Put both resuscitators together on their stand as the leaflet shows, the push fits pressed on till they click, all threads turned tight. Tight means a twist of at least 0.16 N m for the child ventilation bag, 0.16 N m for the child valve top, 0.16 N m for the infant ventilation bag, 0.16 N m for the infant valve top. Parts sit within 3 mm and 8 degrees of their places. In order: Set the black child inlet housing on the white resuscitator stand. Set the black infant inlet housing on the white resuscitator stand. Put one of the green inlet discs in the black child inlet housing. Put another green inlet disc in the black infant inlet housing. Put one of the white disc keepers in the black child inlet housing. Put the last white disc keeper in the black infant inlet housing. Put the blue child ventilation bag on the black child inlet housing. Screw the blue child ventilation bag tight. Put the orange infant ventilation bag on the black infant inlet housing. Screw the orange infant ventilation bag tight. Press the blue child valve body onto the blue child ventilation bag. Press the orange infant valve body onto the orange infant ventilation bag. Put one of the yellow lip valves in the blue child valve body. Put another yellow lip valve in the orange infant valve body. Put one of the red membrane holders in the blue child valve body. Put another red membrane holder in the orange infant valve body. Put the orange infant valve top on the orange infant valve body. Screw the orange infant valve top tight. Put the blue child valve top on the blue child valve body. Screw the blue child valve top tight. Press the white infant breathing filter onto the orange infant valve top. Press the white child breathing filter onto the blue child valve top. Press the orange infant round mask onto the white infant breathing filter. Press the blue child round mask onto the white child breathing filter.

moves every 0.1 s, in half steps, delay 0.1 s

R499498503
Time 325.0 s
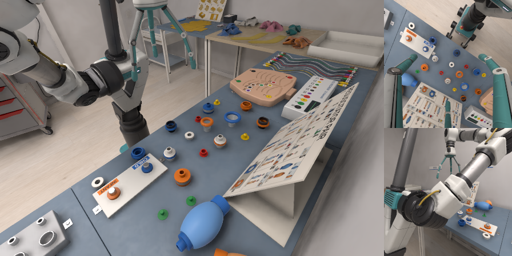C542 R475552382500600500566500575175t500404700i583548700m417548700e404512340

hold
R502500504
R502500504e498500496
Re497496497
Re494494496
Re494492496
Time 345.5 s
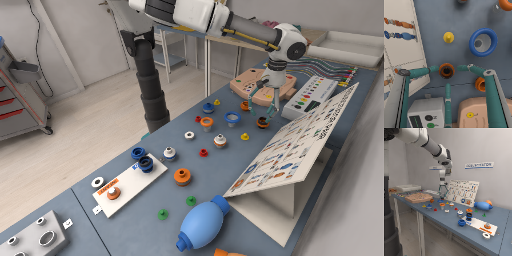C542 R568618398499600500484500599055t500466700i529517699m471517700e483515394

hold
hold
hold
hold
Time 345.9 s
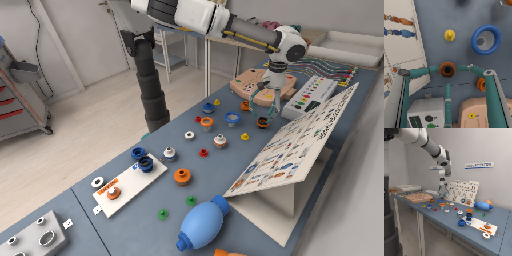C542 R569619398500600500484500599055t500466700i529517699m471517700e484516396

R499510503t500502500i498499500m502498500
R500522500t500507498i492495498m508495498
R498528501t500505500i496498500m504498500
R499522503t500504500i497498500m504498500
R499512503t500503501i498499501m503499501
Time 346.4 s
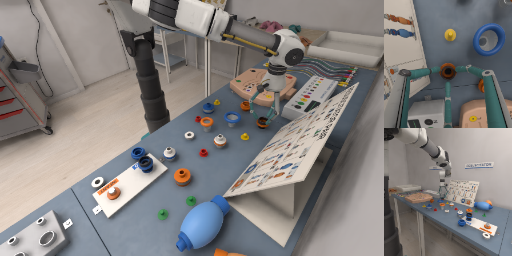C542 R569622398500600500484500599043t500471699i524514698m476514699e484519398

Rt500504500m504498500
R499500503t500504500i497498500m504498500
Rt500505500i496498500m504497500
Rt500501500i498499500m501499500
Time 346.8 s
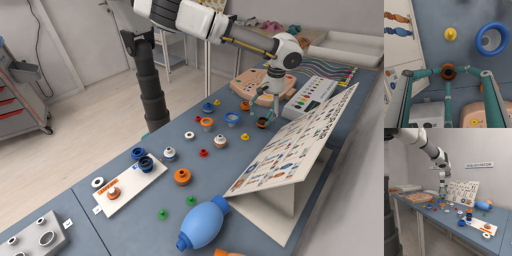C542 R569623398500600500484500599037t500475699i523513699m479513699e484520399

Rt500507498i491495497m509494497
Rt500513495i483490494m517490493
R499496503t500517495i479488493m521487492
R496478500
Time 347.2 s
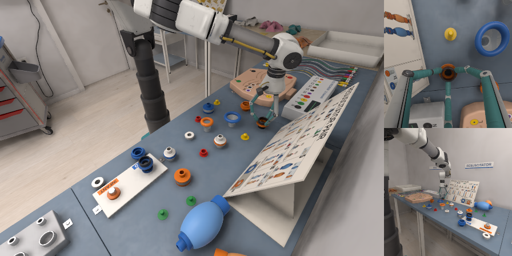C542 R569624398500600500484500599034t500477699i521512699m480512699e484520399

R488458492t500515496i480488493m520488493
R470444472
R450442453
R429448431
